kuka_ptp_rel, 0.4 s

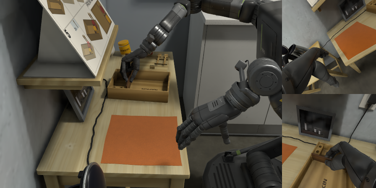R joints 104 33 -108 93 -127 41 -82, 633 -56 59, 7 45 -89, 99 -13 2, 0, tips 15 38 124, 24 53 125, 6 53 126, -10 42 56, -22 42 51. L joints 12 63 32 124 69 -97 18, 403 432 158, 0 0 -100, -100 0 0, 96, tips 15 12 123, 21 -106 124, 4 -106 125, -13 -107 122, -28 -104 102. Torso joints 173. Base. Camera 542 985 641, 3 -85 -53, -100 -4 0

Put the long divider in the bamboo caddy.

R: PTP_REL {A1 -0.99, A2 -0.19, A3 -0.06, A4 -0.43, A5 -1.16, A6 -0.43, A7 0.53}
R: GRIP(0.0)
R: SET_thumb({thumb_x -0.9, thumb_y 0.5, thumb_z 0.9})
R: SET_index({index_x -1.1, index_y -0.3, index_z 0.6})
R: SET_middle({middle_x 0.3, middle_y -1.1, middle_z -0.7})
L: PTP_REL {A1 0.00, A2 0.00, A3 -0.02, A4 -0.06, A5 -0.01, A6 0.03, A7 -0.04}
